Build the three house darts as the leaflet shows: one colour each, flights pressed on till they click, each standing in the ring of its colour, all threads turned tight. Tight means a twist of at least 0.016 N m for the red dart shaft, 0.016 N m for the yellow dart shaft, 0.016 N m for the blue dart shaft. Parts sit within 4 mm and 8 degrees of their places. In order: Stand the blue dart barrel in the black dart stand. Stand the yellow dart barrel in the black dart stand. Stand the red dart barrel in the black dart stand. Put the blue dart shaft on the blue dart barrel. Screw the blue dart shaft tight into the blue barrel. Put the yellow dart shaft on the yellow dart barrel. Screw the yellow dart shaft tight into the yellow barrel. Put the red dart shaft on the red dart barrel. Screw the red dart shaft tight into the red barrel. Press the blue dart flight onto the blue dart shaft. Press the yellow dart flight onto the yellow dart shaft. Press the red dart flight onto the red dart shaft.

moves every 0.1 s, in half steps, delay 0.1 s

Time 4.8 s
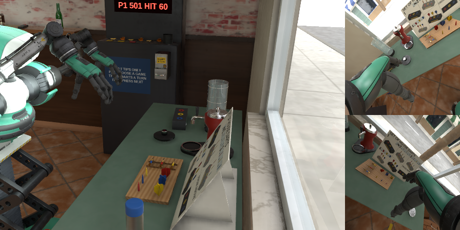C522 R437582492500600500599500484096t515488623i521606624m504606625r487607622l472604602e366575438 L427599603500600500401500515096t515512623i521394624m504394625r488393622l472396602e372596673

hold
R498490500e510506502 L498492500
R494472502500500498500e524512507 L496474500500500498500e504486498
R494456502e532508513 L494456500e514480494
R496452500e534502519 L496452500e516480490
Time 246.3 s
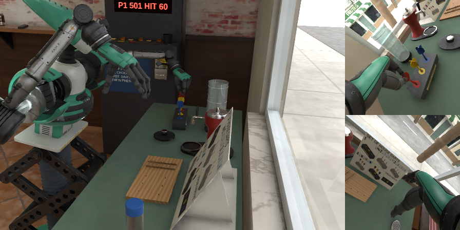C522 R468568464501600501599500483096t515488623i521606624m504606625r487607622l472604602e395578431 L517631669508599491429512570000t515462624i517447625m507455563r490457556l478459551e416585686

L500512500
L500514500
L500516500
L499518502
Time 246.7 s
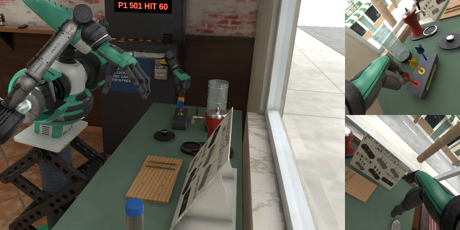C522 R468568463501600501599500483096t515488623i521606624m504606625r487607622l472604602e395578431 L517632669508599491429512570000t515461623i517447625m507455563r490457556l478459551e416585686

L499520502
L501518503
L499518502
L500520500
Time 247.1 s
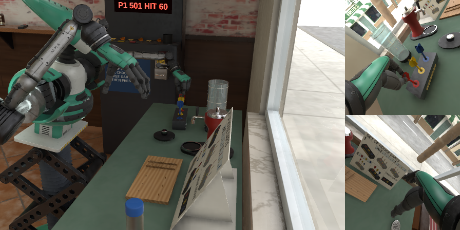C522 R468568463501600501599500483096t515488623i521606624m504606625r487607622l472604602e395578431 L517634670508599491429513570000t515461623i517447625m507455563r490457556l478459551e416585686

hold
hold
L499514504
L499508504
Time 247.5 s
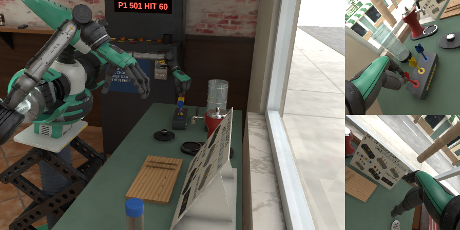C522 R468568463501600501599500483096t515488623i521606624m504606625r487607622l472604602e395578431 L517634669509599491429513570000t515461623i517447625m507455563r490457556l478459551e416585686

L499504502
L500500500
hold
hold
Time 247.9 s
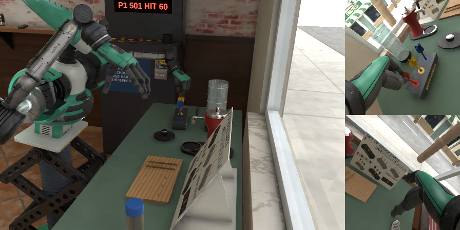C522 R468568464500600501599500483096t515488623i521606624m504606625r487607622l472604602e395579431 L517633670508599491429512570000t515461623i517447625m507455563r490457556l478459551e416585686

L500500500t504480492i504520491
Lt501493498i501507498
Lt500501500i500499500
Lt500501500i500499500
Lt500501500i500498500
L500498500t501502500i500498500
L500492500t500506500i499493500m500500502r500501501l500501501
